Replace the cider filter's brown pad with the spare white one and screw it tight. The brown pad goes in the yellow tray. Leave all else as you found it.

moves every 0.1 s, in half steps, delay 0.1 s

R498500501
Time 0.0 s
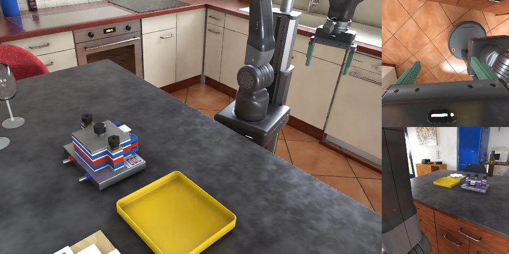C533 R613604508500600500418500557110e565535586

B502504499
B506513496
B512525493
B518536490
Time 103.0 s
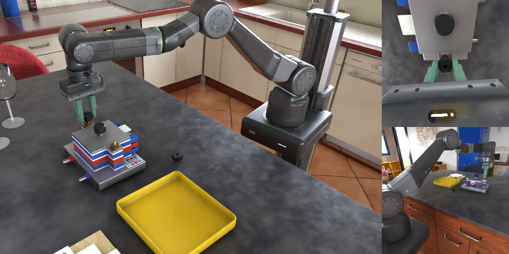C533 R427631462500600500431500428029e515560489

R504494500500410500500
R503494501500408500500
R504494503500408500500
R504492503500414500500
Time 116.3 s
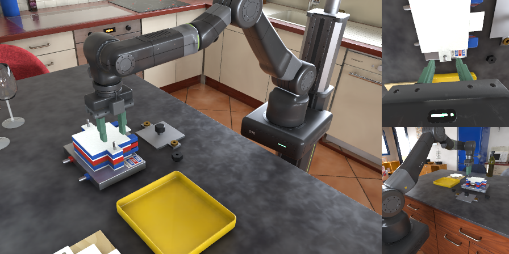C533 R451629434500600500574500567046e531550478

R503548501
R503538501
R503526501
R503512501
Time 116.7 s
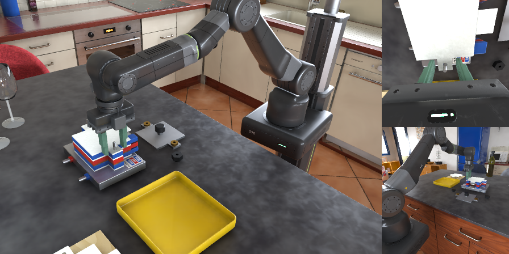C533 R451639434500600500574500567046e530552477

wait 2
R503498501500500500460
R503498501500500500460
R503498501500500500460
hold
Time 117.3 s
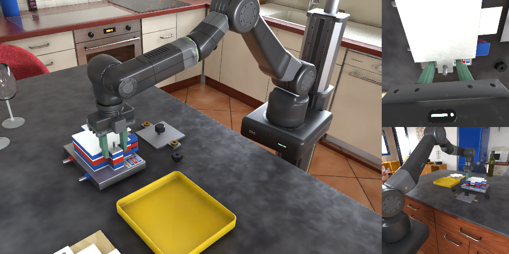C533 R451641434500600500574500567046e529553476

R501498502500500500463
hold
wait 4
R503482501
R503464501
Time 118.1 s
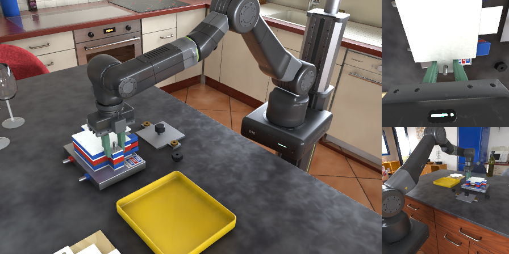C533 R451641434500600500574500567032e529553476

R501452502
R504448503
R503444501
R511444499
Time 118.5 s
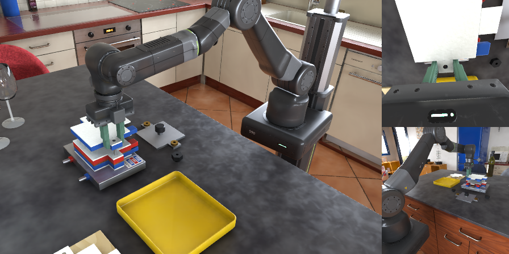C533 R451632435500600499574500567032e531550478

R541460496
R572478490
R587488489
R591494487
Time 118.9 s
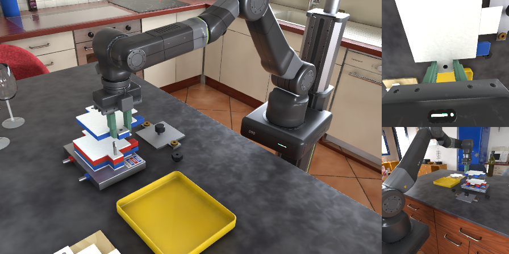C533 R459624433500600499574501567032e537544480

R591498487
R590498489
R590496489
R589496488
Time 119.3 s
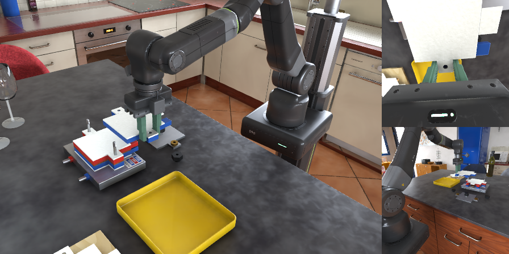C533 R478624430500600500574501567032e550534482

R589498488
R590498489
R590498489
R589498488
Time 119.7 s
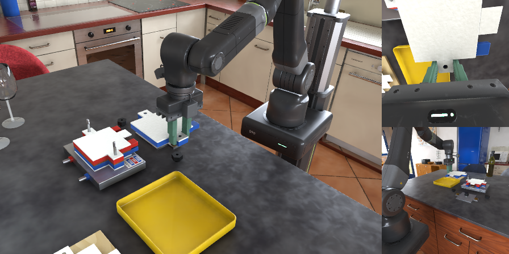C533 R498624427500600500575501567032e561528484

R589498488
R589496488
R589496488
R590498489
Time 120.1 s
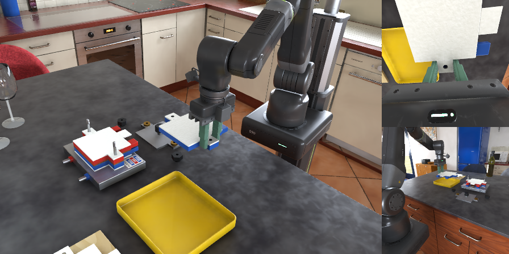C533 R517624424499600500575501567032e571523487

R588502490
R586508490
R573530492
R555554492
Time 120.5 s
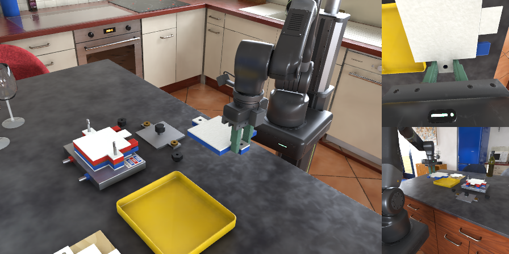C533 R536625421499600500574501567032e580521489

R530572497
R512582500
R501586502
R499584503
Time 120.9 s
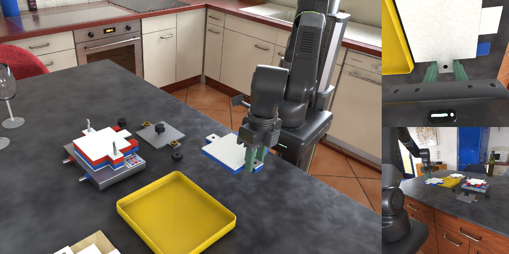C533 R544640419500600500574500567032e581524482

R499566503
R500548504
R500530504
R502520504500500500514
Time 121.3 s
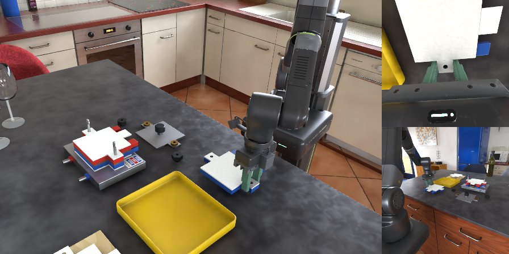C533 R544655419500600500574500567032e578529473

R501510502
hold
hold
hold
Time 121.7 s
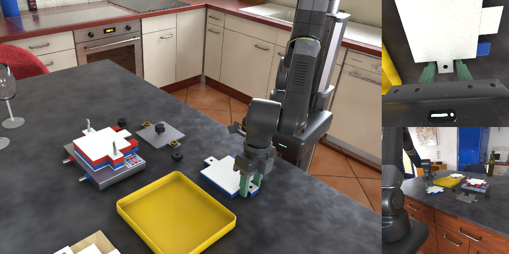C533 R544658419500600500574500567046e577530471

hold
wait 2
R498498505
hold
R499498503
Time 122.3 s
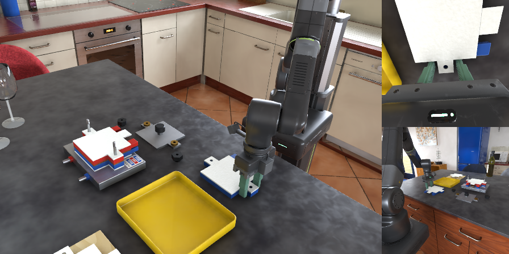C533 R544658420500600500574500567046e577530472

hold
hold
R499474503
R499444503
R502418504
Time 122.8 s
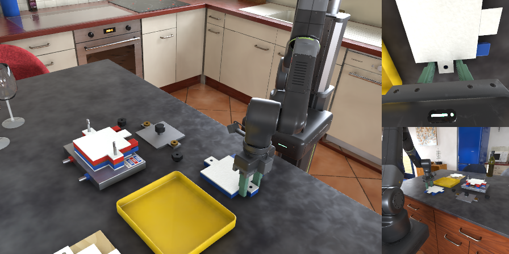C533 R543657420500600500574500567046e577530473

R499406503
R486402503
R467410507
R440436510
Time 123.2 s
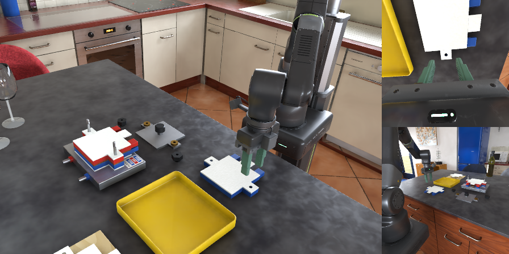C533 R542637420500600500574500567046e580523484

R416462514
R404482516
R400494518
R400500518
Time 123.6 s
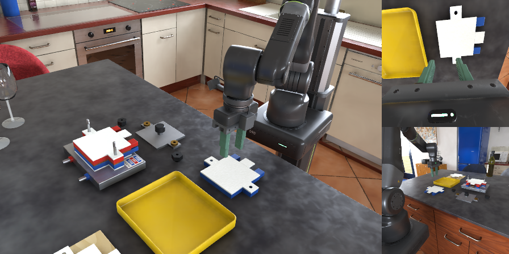C533 R526628422500600500574500567046e575523487

R400500518
R401500515
R402498517
R402498517
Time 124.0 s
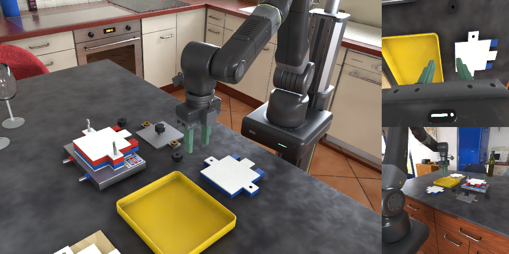C533 R504628426500600500574500567046e563527484

R400498518
R399500516
R401500515
R402498517
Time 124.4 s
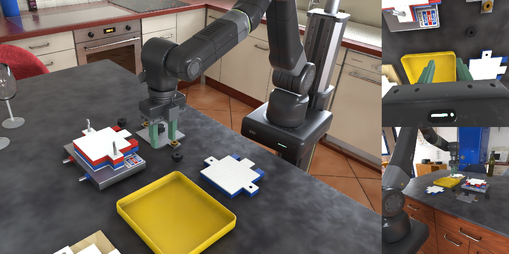C533 R482628430500600500574500567046e551534481

R402498517
R404500516
R410502515
R438514511
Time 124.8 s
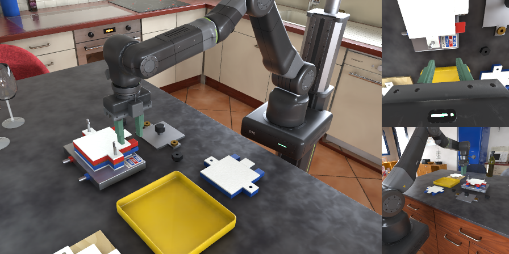C533 R460628433500600500574500567046e537544479

R469524506
R492516502
hold
R504498500
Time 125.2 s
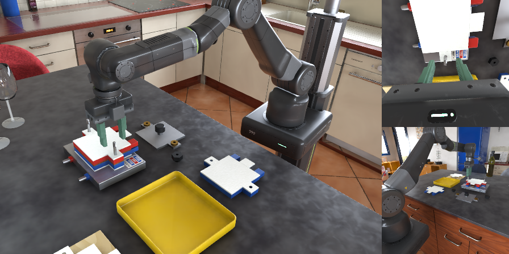C533 R451632435500600500574500567046e530551478

hold
hold
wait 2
R504500498
hold
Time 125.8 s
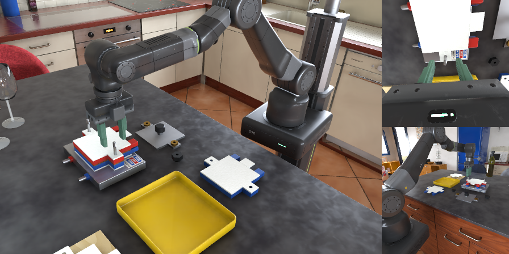C533 R451632435500600500574500567046e531551478

R503498501
hold
hold
R503518501
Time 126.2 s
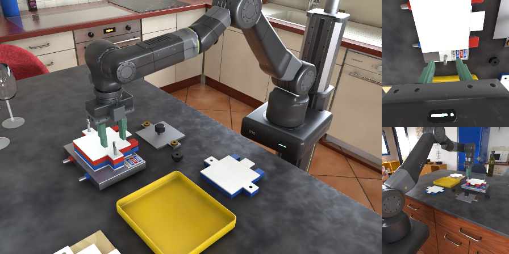C533 R451632434500600500574500567046e531551478

R504540503
R502550504
R501548502
R503540501
